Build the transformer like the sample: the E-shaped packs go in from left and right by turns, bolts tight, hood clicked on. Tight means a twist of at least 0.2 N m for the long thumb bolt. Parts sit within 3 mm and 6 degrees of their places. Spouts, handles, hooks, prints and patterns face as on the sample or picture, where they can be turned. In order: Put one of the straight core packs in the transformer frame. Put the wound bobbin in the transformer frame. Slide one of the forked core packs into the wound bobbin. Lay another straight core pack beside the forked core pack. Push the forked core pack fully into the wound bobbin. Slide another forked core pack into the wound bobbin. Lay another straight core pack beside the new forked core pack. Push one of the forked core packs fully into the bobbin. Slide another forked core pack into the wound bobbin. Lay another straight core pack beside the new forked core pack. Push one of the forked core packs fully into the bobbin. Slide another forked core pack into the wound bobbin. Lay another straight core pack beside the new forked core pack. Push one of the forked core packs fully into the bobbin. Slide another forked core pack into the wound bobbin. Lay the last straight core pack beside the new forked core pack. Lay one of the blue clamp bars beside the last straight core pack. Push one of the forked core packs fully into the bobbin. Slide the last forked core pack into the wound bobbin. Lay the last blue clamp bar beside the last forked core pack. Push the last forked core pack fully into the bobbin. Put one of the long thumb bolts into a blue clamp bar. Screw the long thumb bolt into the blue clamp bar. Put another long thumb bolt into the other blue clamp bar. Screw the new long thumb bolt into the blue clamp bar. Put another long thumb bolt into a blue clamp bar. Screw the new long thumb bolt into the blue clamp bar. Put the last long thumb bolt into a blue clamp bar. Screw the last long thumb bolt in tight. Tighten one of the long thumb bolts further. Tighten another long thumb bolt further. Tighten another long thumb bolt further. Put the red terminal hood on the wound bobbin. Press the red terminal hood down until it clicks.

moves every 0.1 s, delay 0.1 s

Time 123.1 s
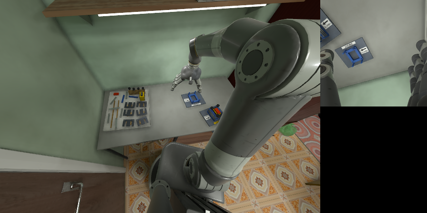C558 R545639376500600500403500524152t500408676i530590678m500590678r470590678e547527287

hold
Ri500503499r500503499
Ri500513494r500513494
Ri500520490r500520490
Ri500528482r500528482
Ri500522485r500522485
Ri500515489r500515489
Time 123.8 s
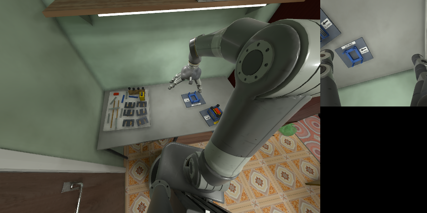C558 R545639376500600500403500524152t500407676i530614666m500590678r470614666e547527287

Ri500507494r500507494
hold
Ri500502498r500502498
R500503500i500504496r500504496
R500510500e500509500
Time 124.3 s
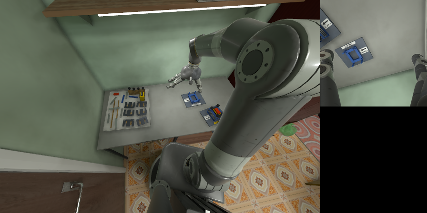C558 R545639376500600500403500524152t500407676i530622660m500590678r470622660e547527287

R500517500e500518500
R500521500i500503497r500503497e500521499
R500518500e500520499
R500513499i500503497r500503497e500515498
hold
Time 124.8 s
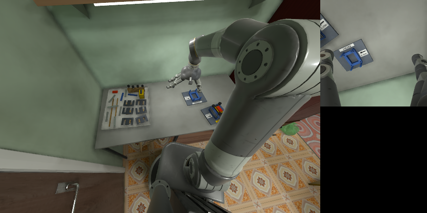C558 R545639376500600500403500524152t500407676i530621660m500590678r470621660e547526287

hold
Ri500503497r500503497
hold
hold
Ri500503497r500503497 B499500498
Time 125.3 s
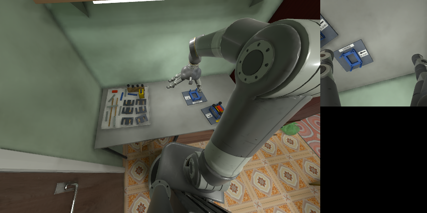C558 R545639376500600500403500524152t500407676i530620661m500590678r470620661e547527287

B492500491
B480500477
R501499498i500503497r500503497 B467501463
B456502451
R501499499i500503497r500503497 B448503442
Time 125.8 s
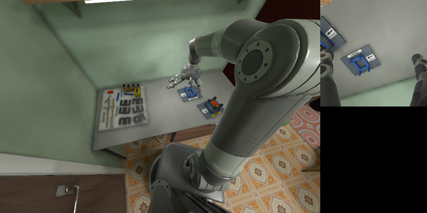C558 R545639376500600500403500524152t500407676i530618663m500590678r470618663e546527290

Ri500507494r500507494 B442503435
R501499499 B439504433
B438504431
B440504434
B445503440
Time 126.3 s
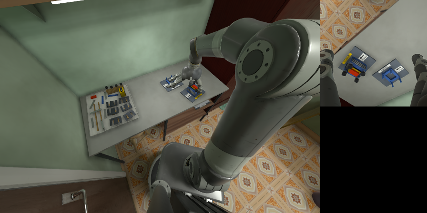C558 R545639376500600500403500524152t500407676i530624658m500590678r470624658e546527291

B453503448
R499501501 B462502457
B472501471
R498501502 B484501485
B496501496
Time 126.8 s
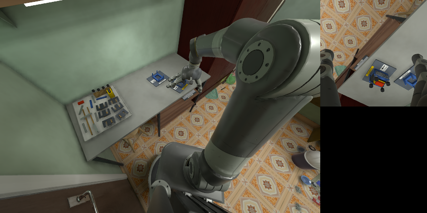C558 R545639376500600500403500524152t500407676i530625657m500590678r470625657e547527288

R499501502 B501501506
B501501514
B500501522
B499501530
B499501538
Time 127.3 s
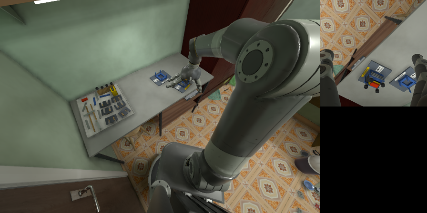C558 R545639376500600500403500524152t500407676i530625657m500590678r470625657e547527287

R499500500 B500501545
B500501551
B499501557
R500500500 B499501563
B499501568
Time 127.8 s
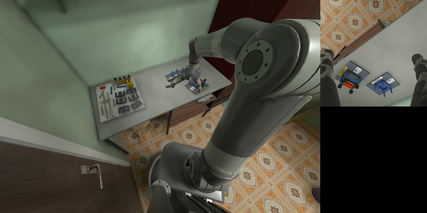C558 R544639376500600500403500524152t500407676i530625657m500590678r470625657e548527287

B499501572
B499501575
B499501577
B499501579
B498501581
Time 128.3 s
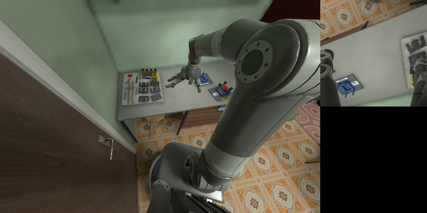C558 R544639376500600500403500524152t500407676i530625657m500590678r470625657e548527287

R499500500 B498501581
B499501580
B499501578
R501500500 B498501576
B498501573
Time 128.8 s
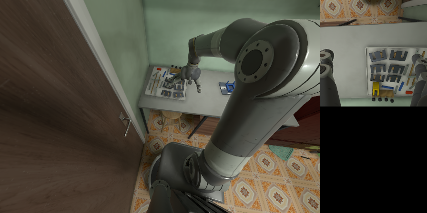C558 R544639376500600500403500524152t500407676i530625657m500590678r470625657e548527287

B498501570
B498501565
B499501560
B499501554
R501500500 B499501547
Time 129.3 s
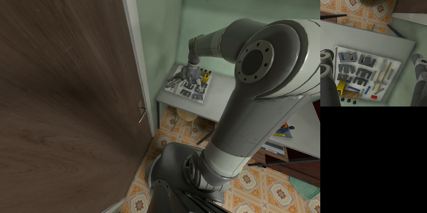C558 R544639376500600500403500524152t500407676i530625657m500590678r470625657e548527287

B499501540
B499501533
B499501525
R501500500 B499501518
R502500500 B499501509
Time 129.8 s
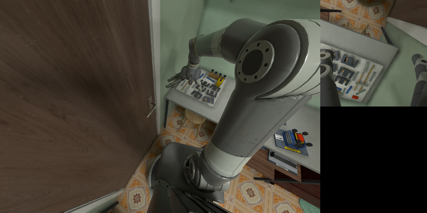C558 R544639376500600500403500524152t500407676i530625657m500590678r470625657e547527287

B501501501
B510501491
B522501478
B533500461
B543499447
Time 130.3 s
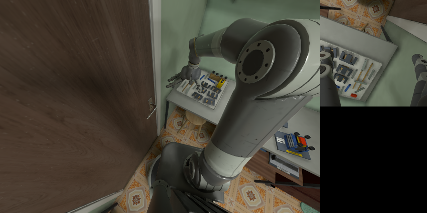C558 R545639376500600501403500524152t500407676i530625657m500590678r470625657e546527286

R503500501 B552497440
R502500501 B558496435
B562496434
B563495435
B563495435
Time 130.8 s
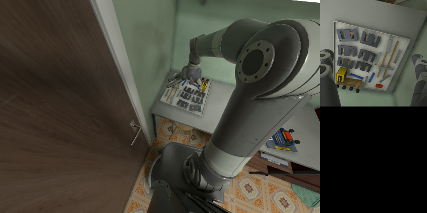C558 R545639376500600500403500524152t500407676i530625657m500590678r470625657e545527284

B560495440
B554495447
B547496456
B538497467
R499499499 B526497477
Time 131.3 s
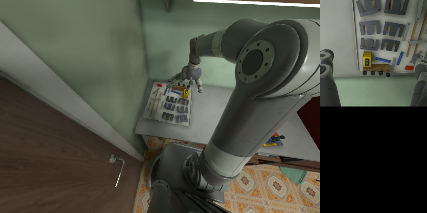C558 R545639376500600500403500524152t500407676i530625657m500590678r470625657e546527285

R498499498 B514497488
hold
R498499498
hold
hold
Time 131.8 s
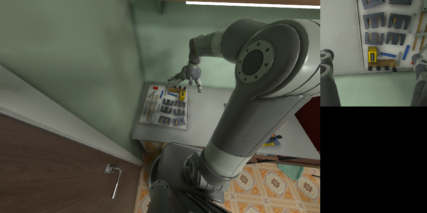C558 R545639376500600500403500524152t500407676i530625657m500590678r470625657e547527288

hold
hold
hold
hold
R494500498500504500500t500503500m500497500 B500500500
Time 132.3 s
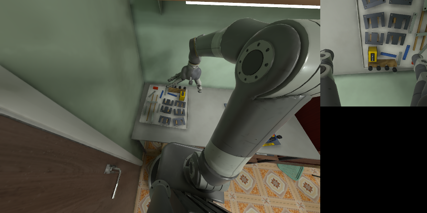C558 R545639376500600500403500524152t500407676i530625657m500590678r470625657e547527287

R486500495501509500500t500512500m500489500
R473500490502517499500m500488500
R461500486503525499500t500510499m500489499
R455499484503529498500t500508499m500490499
R454499483502530498500t500507500m500489500
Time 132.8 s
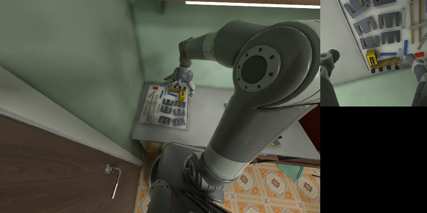C558 R531639372502600503415500553133t500420676i530625657m500576678r470625657e544526283

R454500484502530498500t500507500m500488500
R454500485502530498500t500507500m500488500
R453500484502530497500t500507500m500488500
R452501483502531497500t500508500m500488500
R450501484501532497500t500508499m500488500
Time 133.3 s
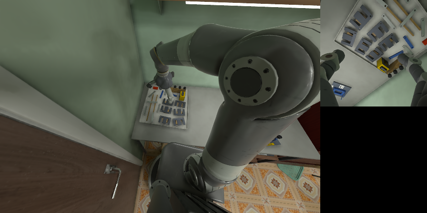C558 R505639363510599504459500591105t500430676i530625657m500558678r470625657e537525280

R454506485501530497500t500509500m500495500
R461516487500525498500t500509500m500495500
R471529490500519499500t500510500
R482542494500512499500t500510500m500498500
R491553497500507500500t500499500m500498500
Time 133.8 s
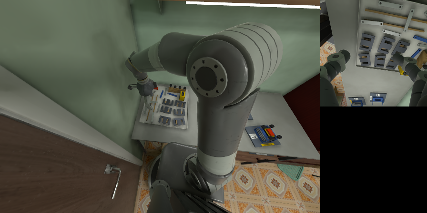C558 R484649356516599499506500600084t500442676i530625657m500549678r470625657e526529288

R497560499t500506500i500498502m500484498r500498502
R500561500t500503500i500500499m500499500r500500499
R501559500m500503500
R501547500t500503500i500501499m500503501r500501499
R501532500i500505496m500504501r500505496
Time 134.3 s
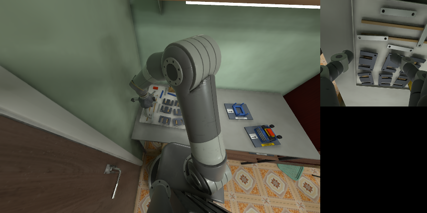C558 R482681355516599497510501599075t500447676i530621660m500546678r470621660e516540304

R502517500i500505496m500502500r500505496
R501506499i500503497m500503500r500503497
hold
R500499500
Ri500503497r500503497
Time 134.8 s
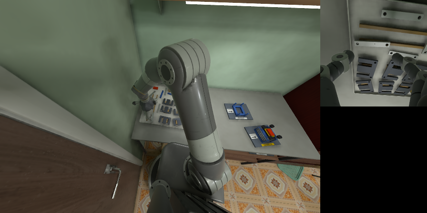C558 R482687355516599498510500600076t500449676i530622659m500548678r470622659e513544308

hold
R501500501
R504500507500501500500
R509500517500503500500
R516500532500506500500
R522500544500508500500
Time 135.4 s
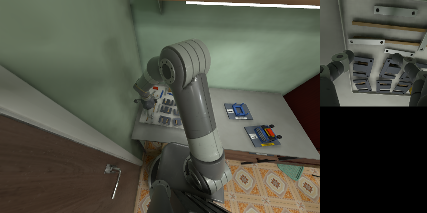C558 R485687360516599498513500599076t500449676i530622659m500548678r470622659e514545310

R523501544500508500500
R519501537500507500500
R511505523
R505509510501501500500
R502507502
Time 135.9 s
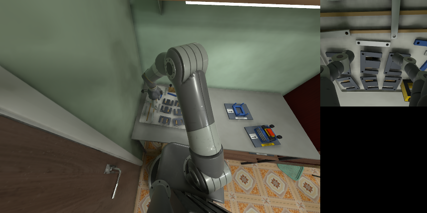C558 R494689379515599495524501597076t500449676i530622659m500548678r470622659e518552319

R500502500
hold
hold
R500507500
R501514500
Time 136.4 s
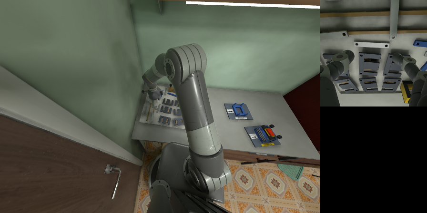C558 R494691380515599496524500597076t500449676i530622659m500548678r470622659e517553320

R501522500
R500525499500501500500
R500520499
R500513500
R500506500
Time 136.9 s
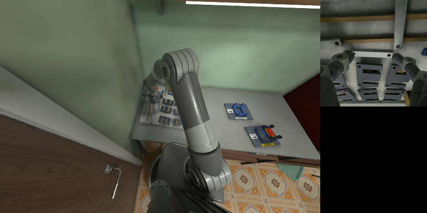C558 R495702379516599496525500597076t500449676i530622659m500548678r470622659e515559325

hold
Rt500501500
hold
Ri500503497m500492500r500503497
Rt500513500
Rt500514500m500492500
Rt500512499m500492499
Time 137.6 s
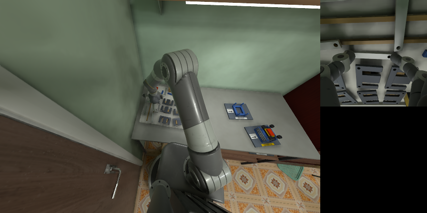C558 R495702379515599496525500597068t500453676i530622659m500544678r470622659e515559326

Rt500509499m500491499
hold
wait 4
R501497500
R501494500
R500494500
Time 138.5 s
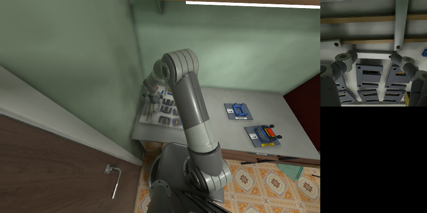C558 R495701379515599496525500597067t500455677i530622659m500545679r470622660e515559325

hold
hold
hold
R500494500
R501487500
R504476500
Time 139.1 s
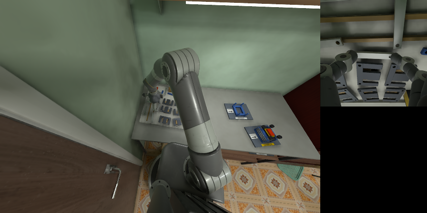C558 R494700379515599496525500597067t500455677i530622659m500545679r470622660e515558324

R509469499500499500500
R518470498
R527476499
R540485499499499500500
R550492497499498500500
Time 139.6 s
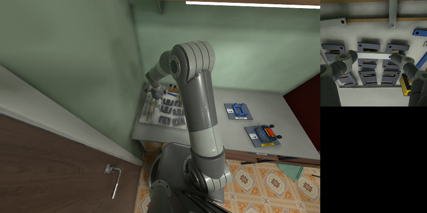C558 R502685379515599497524499597067t500455677i530622659m500545679r470622660e522548317

R558497496500498500500
R562499497500498499500
R564499497499498499500
R564499497499498500500
R565500496500498500500
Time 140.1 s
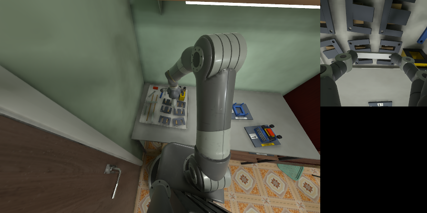C558 R534683377516599497520500598067t500455677i530622659m500545679r470622660e536542314

R564500496
R563499496500498499500
R564499496500498499500
R564500496500498500500
R564500497500498500500
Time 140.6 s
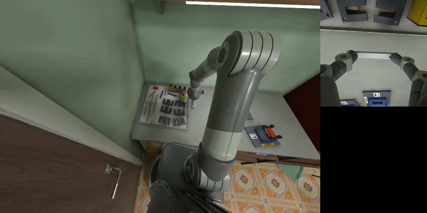C558 R570683375516599497516500599067t500455677i530622659m500545679r470622660e552541312

R564500497500498499500
R564499497500498499500
R564499496500498500500
R564499496501498500500
R564500496501498499500
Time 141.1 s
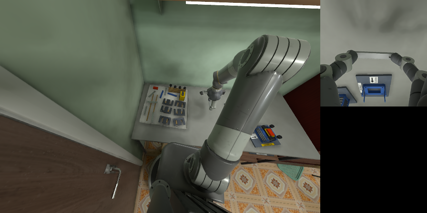C558 R606683373516599497512501599067t500455677i530622659m500545679r470622660e569544311

R564499497500498499500
R563500497500498499500
R564500497500498499500
R564499496501498500500e536518494
R563499496501498500500e536520493
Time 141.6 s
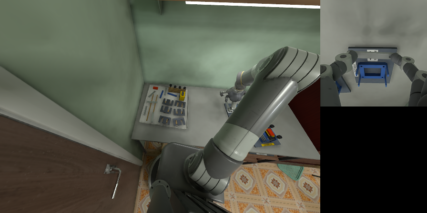C558 R642683371516599498508501600067t500455677i530622659m500545679r470622660e587552311

R558500496500498499500
R550500498500498499500
R538501499
R527502498
R514505499
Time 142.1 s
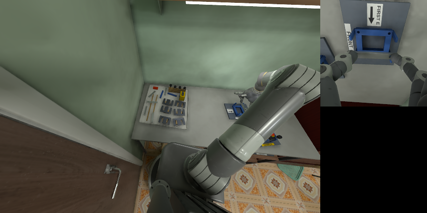C558 R672683369516599499504501600067t500455677i530622659m500545679r470622660e603563309

R505508500
hold
hold
hold
R499500500500499500500
